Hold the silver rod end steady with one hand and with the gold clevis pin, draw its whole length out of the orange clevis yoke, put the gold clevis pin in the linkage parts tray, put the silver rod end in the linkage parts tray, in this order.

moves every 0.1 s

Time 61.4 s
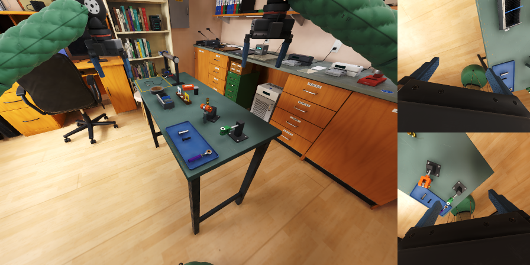C539 R555530382500600500600500495110e653530326 L412544400500600500600500495110e332543319

R501499499500500500460 L501498499500500500460
R497500498501501500460e497497502 L505499499500499500460e504498505
R490501498503502499460e497487500 L511500499500497500460e504491504
R479503496506503498460e493476500 L520501498500494500460e507483506
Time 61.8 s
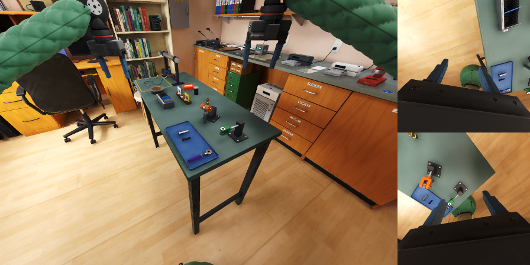C539 R553531382501600501600499494085e653527325 L414545400500600500600500497070e332541319

R468504495509505497460e487466501 L530503498500491500462e509477509
R458507494511506497477e481457503 L540505498500489500500e516471512
R453508494512507497500e474452505 L546506499501487500500e520468515
R449509494513508496500e466461512 L550506498501485500500e523477521
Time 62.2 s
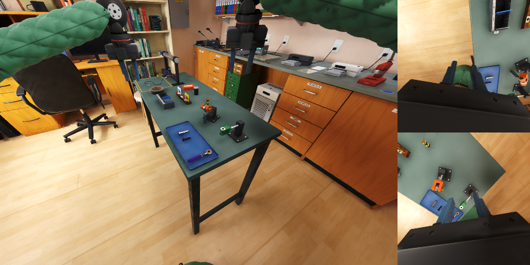C539 R534535380508598517598495483044e646509325 L431548400500600500599500515032e337529322

R449509494513508496500e460475521 L550507498500485500500e527489526
R448510494514507496500e455482525 L552508499500485500500e530495530
R451510495514507496500 L551508500500485500500e530496529
R455512494514508496500 L552507498500485500500e532495529
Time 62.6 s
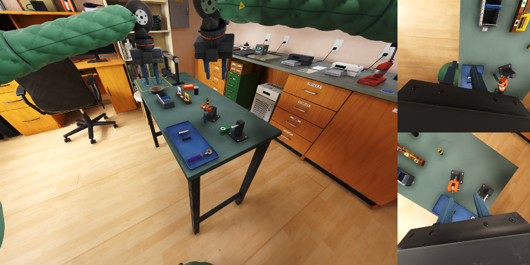C539 R513539379517592534596493471044e629498333 L452551399499600500593501536032e348524332

R461516495513508496500 L551506497500485499500
R469522498513508496500 L551506498501485499500
R475528500514508496500e461495516 L552508498501485500500
R484533503513507496500e465484507 L550508499500485500500
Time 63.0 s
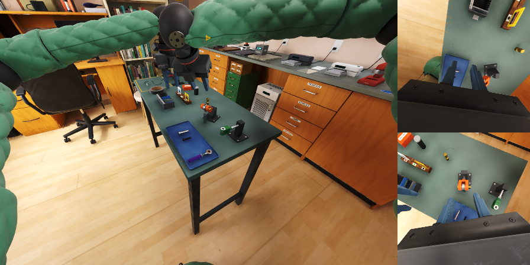C539 R501550379528583548591493459044e612493340 L473555399499600500583500555032e361522342

R491537505513507496500e468488507 L551507498500485500500
R499541506513508496500 L548508497500485500500
R505547507513508496500 L545513496501486500500
R507546508513507496500e474508513 L537517496500487499500e527503516
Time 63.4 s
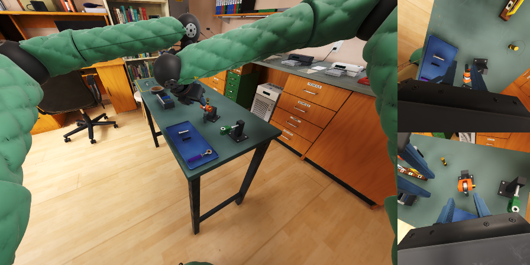C539 R500565382537573558586496449044e600491344 L490559398499600500572501570032e375520351

R507543507512506496500e470498508 L528519495500488499500e520505512
R505532505509505497500e474499507 L517516494500490500500
R504524503506504498500 L511514493501493500500
R504516502504503499500 L508510495501496500500
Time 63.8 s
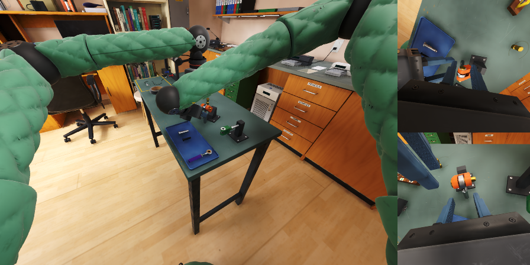C539 R502581384545562564582499442044e590491346 L498567396500600500561500580032e381521354

R503510501503501499500 L505508497500498500500
R502504500 L503504498
R501501499501500500500 L502501498500499500500
hold
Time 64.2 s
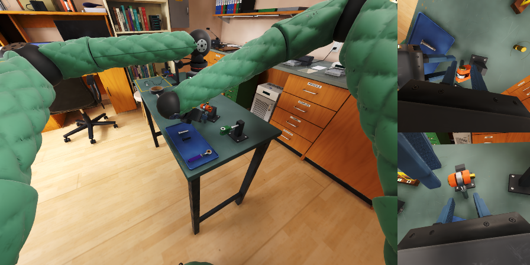C539 R503584385547560565581500442044e589492348 L500569396500600500559500581032e381522355

hold
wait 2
R501498499 L501498499
R501497499 L501497498
hold
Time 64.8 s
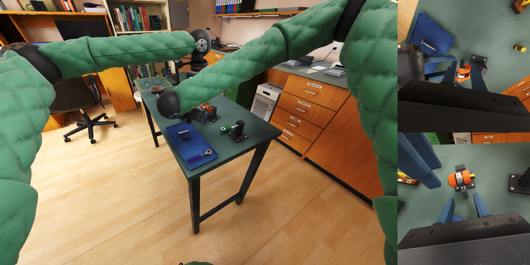C539 R503584385547560565581500442044e589492348 L500569395500600500559500581032e381522355

R501498498
hold
hold
R504501503 L502503499
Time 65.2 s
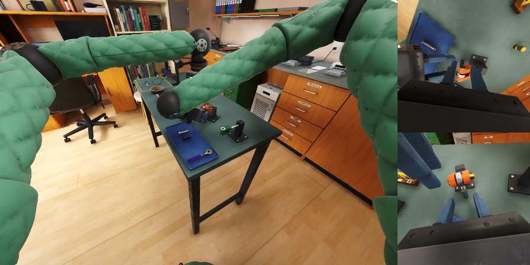C539 R503583385547560565581500442044e589492348 L500569395500600500559500581032e381522355

R506504506 L502508498
R509507508 L503512498
R509508509 L503513498500500499500
R509507510 L503510498
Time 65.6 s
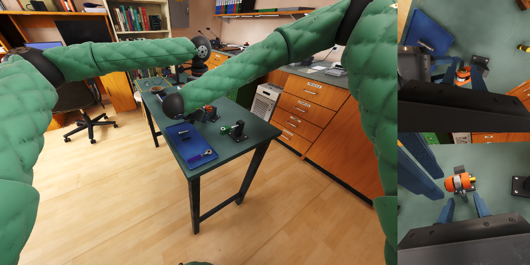C539 R506587389547560565581500441044e591494348 L500574395500600500559500581032e381525355

R508506508 L502507498
R506504505 L502504498
R505503503 L503502497
hold
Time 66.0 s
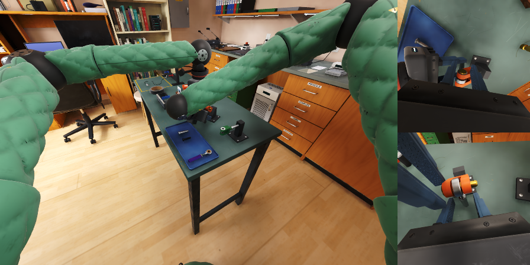C539 R508589391547560565581500442044e593496348 L501576395501600500559500581032e381526356

hold
L501499499
R500498499500500500460
R501498499500500500460
R501499499500500500460
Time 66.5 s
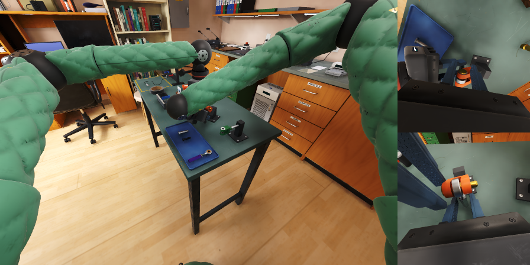C539 R508589391547560565581500442028e593496348 L501576394501600500559500581032e381526356

R501499499500500500472
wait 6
L501499499501500500468
hold
hold
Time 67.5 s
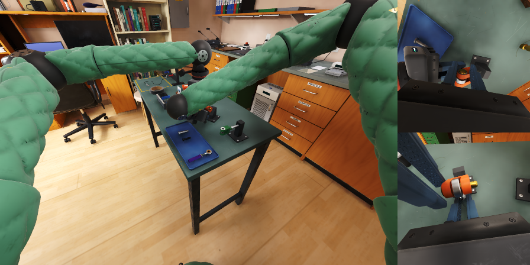C539 R508589391547560565581500442014e593496348 L501577394501600501559499581029e381526356

hold
hold
hold
L498498501
L494498503
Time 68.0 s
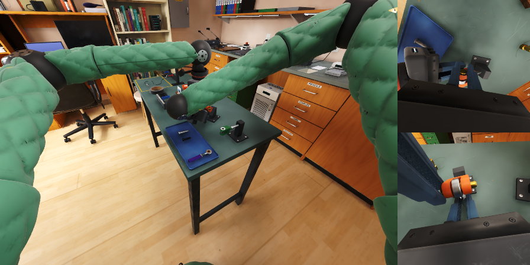C539 R508589391547560565581500442014e593496348 L500577395501600501559499581016e381526356

L488498507
L483498511
L480498513e491503496
L480498513
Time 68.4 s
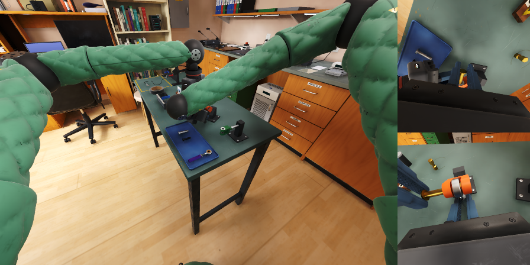C539 R508589391547560565581500442014e593496348 L493577400501600501558499581016e377527354

L482498512
L487499509
L491498506
L494498504
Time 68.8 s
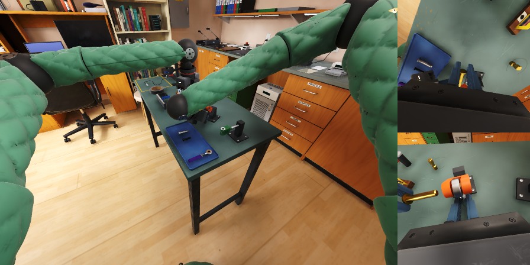C539 R508589391547560565581500442014e593496348 L488576404501600500559499581016e373528352

L497498502
hold
hold
hold
R497496494
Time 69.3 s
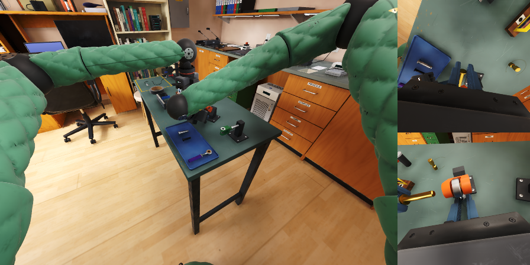C539 R508589391547560565581500442014e593496348 L487576404501600501559499581016e373528351

R493494488
R489490482498500501500
R487487479495500503500
R487485478491500506500
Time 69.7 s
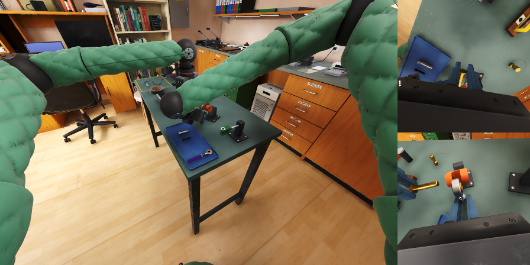C539 R503585384545564562581499442014e592494348 L487576404501600501559499581016e373528351

R489485478487499509500
R493488476485499511500
R497493474484499511500 L500499498
R501497471484499510500 L496499494500499501500
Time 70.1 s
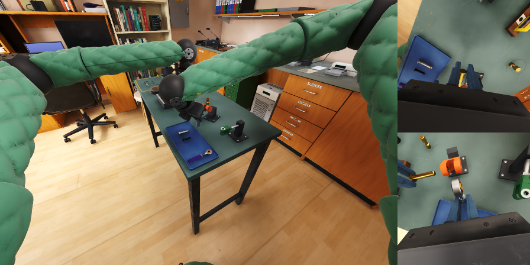C539 R500582374533582547582499443014e600496346 L487577404500600501559499581016e373528351

R503499468484499510500e528517497 L491498489
R504500468484500510500e529518497 L485499481500498501500
R504500467484500511500e529521497 L482501473500498501500
R503500467484499511500e529523497 L486507465501497502500
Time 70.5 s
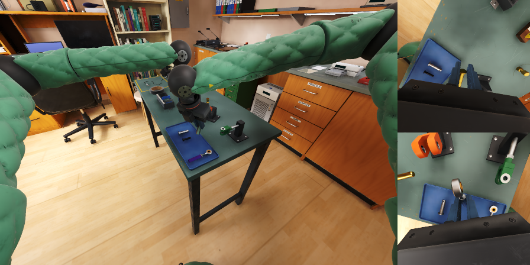C539 R501582363522593530583498444014e611502344 L482577397499600501557500582016e366528348

R504499468484499510500 L494514461501497503500
R504500472485499509500 L502522464501497503500
R503499476487500508500 L505526471500497502500
R502499483491500506500 L504527483500497501500e503511504
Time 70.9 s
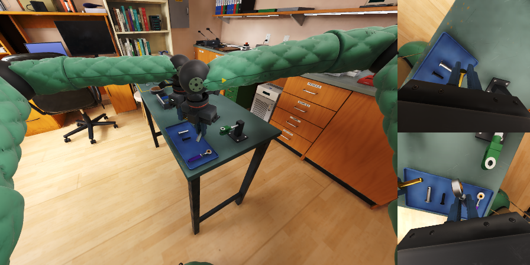C539 R502582350508599509584498445014e621509343 L481587383495600502553500585016e362530346

R502499489495500504500 L501525493500498501500
R501499493 L500520498
R500499497499500500500 L500514499
L501510499
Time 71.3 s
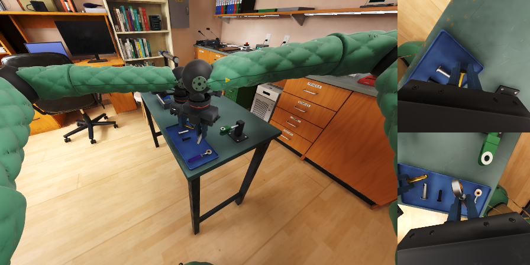C539 R502582348506600506584498445014e623511342 L481595382495600502552501586016e363534347

R501498499 L501506499
L501502499
hold
hold
L501498499501499500515
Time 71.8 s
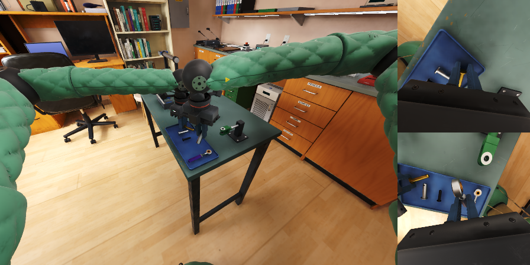C539 R502582348506600505584498445014e623511342 L481597382495600502552501586016e363535347

L501498499501499500507
L500499499500500500500
L500499499
L501497499
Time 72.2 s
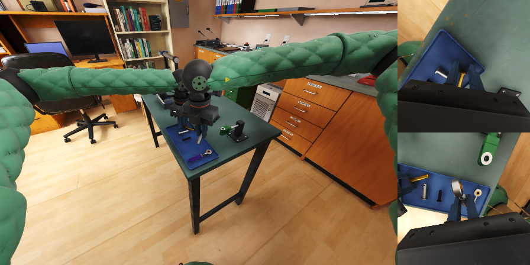C539 R502582348506600505584498445014e623511342 L481597382495600503551500586023e362535347

L501491499
L501482499
L500469499
R500499498500500501500 L499459499e502483498
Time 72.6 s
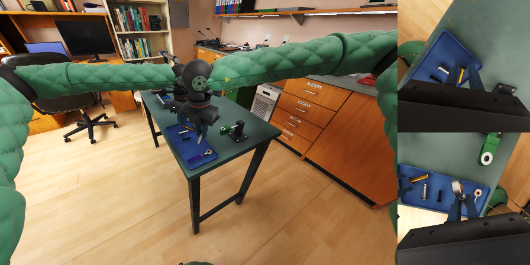C539 R502582348506600505584498445014e623511342 L481592382495600503551500586023e362532346

R495500498496500503500 L492455499e496480493
R490501497492499506500 L482458500
R485503497488499508500 L467467501
R483504497486499510500 L456475501
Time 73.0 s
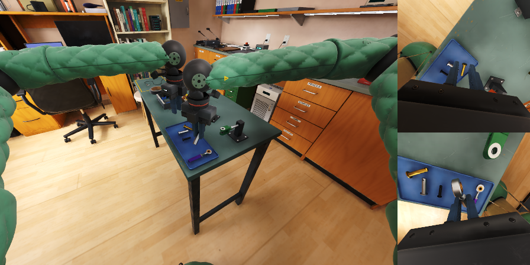C539 R499583348501600498584498446014e624517344 L475575382495600503551500586023e357525341

R483506496484499511500e503532507 L453482500
R487507495484499511500 L458485500
R491509495485500510500 L468488500e481501482
R494511496484500510500 L477491500
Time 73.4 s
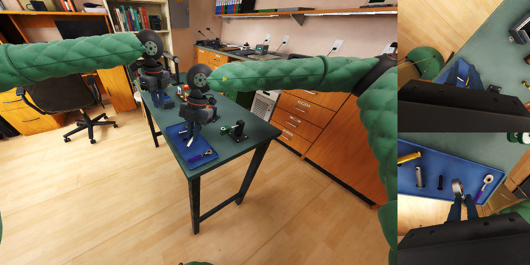C539 R493587346485595474585499447014e626529346 L456568383495600503551500586023e345525329

R496513496484499511500 L486494500
R498514496485499511500 L491496500
R499513496488499509500
R500511497492500505500 L499497499
